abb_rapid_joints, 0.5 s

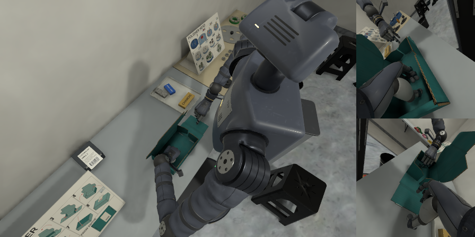R joints -23 69 -51 104 -20 10 37, 161 -264 42, 4 12 -99, 40 91 12, 45, tips 15 8 119, 14 91 123, 6 44 74, -10 40 66, -21 39 59. L joints 25 32 -81 92 67 -42 -67, 271 32 18, 7 -3 -100, 37 93 0, 25, tips 15 -27 125, 21 -67 125, 4 -67 125, -13 -67 121, -28 -70 109. Torso joints 910. Base. Camera 219 409 1077, 7 -52 -85, -97 -23 6
T_ROB_R: MoveAbsJ [-23.3,68.7,-50.9,104.3,-20.1,9.6,37.0], vmax, fine, tool0;
T_ROB_R: g_MoveTo 44.8;
T_ROB_R: Set_thumb [15.3,7.7,118.7];
T_ROB_R: Set_index [14.3,91.5,123.3];
T_ROB_R: Set_middle [6.4,43.7,73.9];
T_ROB_R: Set_ring [-9.7,40.1,66.0];
T_ROB_R: Set_little [-21.5,39.0,59.3];
T_ROB_L: MoveAbsJ [24.8,32.1,-80.9,91.7,66.9,-41.8,-66.8], vmax, fine, tool0;
T_ROB_L: g_MoveTo 25.0;
T_ROB_L: Set_thumb [14.9,-27.0,124.7];
T_ROB_L: Set_index [20.8,-66.9,125.5];
T_ROB_L: Set_middle [4.3,-67.0,125.4];
T_ROB_L: Set_ring [-12.9,-67.4,121.2];
T_ROB_L: Set_little [-28.1,-70.1,109.4];
Set_torso [910.2];
Set_base [0.0,0.0,0.0];

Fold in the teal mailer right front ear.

T_ROB_R: MoveAbsJ [-37.4,65.4,-35.4,108.6,-8.2,6.2,39.4], vmax, fine, tool0;
T_ROB_R: g_MoveTo 72.0;
T_ROB_R: Set_thumb [16.1,-12.4,123.2];
T_ROB_R: Set_index [15.0,105.7,123.7];
T_ROB_R: Set_middle [6.4,43.9,74.0];
T_ROB_R: Set_ring [-9.7,40.1,66.2];
T_ROB_R: Set_little [-21.5,38.8,60.1];
T_ROB_L: MoveAbsJ [24.3,31.8,-81.3,89.5,67.4,-41.2,-68.5], vmax, fine, tool0;
T_ROB_L: g_MoveTo 36.3;
T_ROB_L: Set_thumb [16.2,-19.7,124.7];
T_ROB_L: Set_index [22.2,-75.8,126.6];
T_ROB_L: Set_middle [4.3,-67.4,125.0];
T_ROB_L: Set_little [-28.0,-70.0,109.3];
Set_torso [909.1];
